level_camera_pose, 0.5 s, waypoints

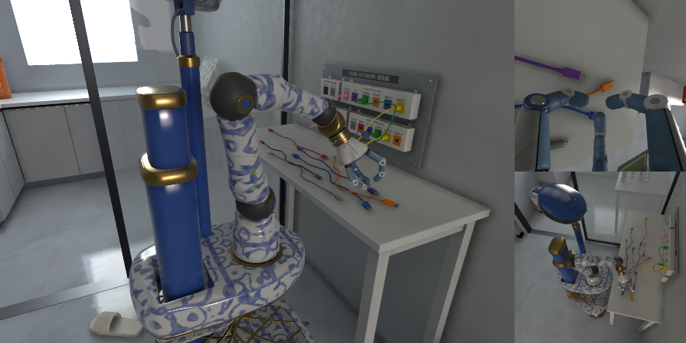R 325 388 823, 58 79 -21, 7 -31 -95, 25, tips 0 -26 133, 15 9 133, -15 9 133. Base. Camera 443, 0 39 92, 100 1 0
R581597456558579479507469405025t500500500i500500500m500500500 B500500500

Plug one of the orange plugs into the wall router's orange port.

R581597456558578479508469405014t500509500i497498500m503498500
